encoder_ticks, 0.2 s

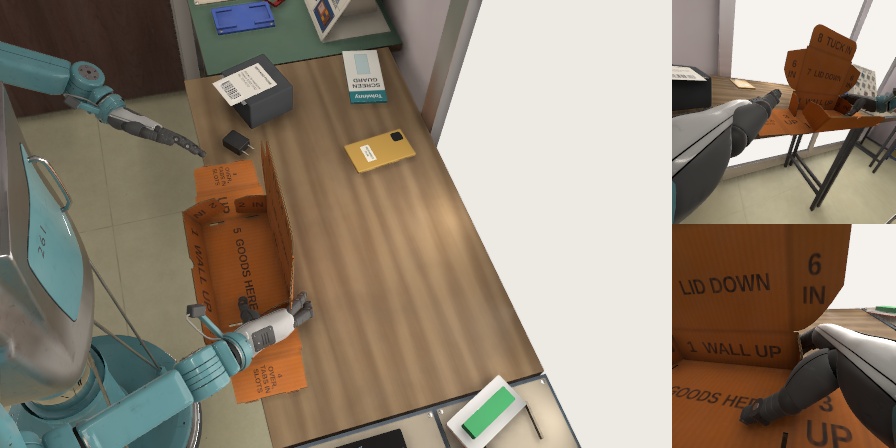R joints -5 10 -18 100 31 -26 26, 435 -64 813, 23 71 -67, 97 -17 15, 92, tips 29 -8 123, 21 100 126, 4 97 125. L joints -33 46 2 98 135 -45 -51, 266 274 834, -4 -84 -54, -98 14 -13, 29, tips 55 -104 74, 27 -143 97, 4 -153 102. Torso joints 356. Base. Camera 330 -554 1883, 21 49 -84, 95 -29 6
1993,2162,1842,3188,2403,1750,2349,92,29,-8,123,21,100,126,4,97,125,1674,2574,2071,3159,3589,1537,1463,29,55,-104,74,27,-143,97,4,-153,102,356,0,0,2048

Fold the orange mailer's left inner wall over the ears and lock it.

1991,2161,1836,3172,2396,1773,2335,77,15,-4,125,21,98,125,4,98,125,1644,2498,2112,3150,3620,1551,1439,29,56,-104,75,27,-143,97,4,-153,102,355,0,0,2048
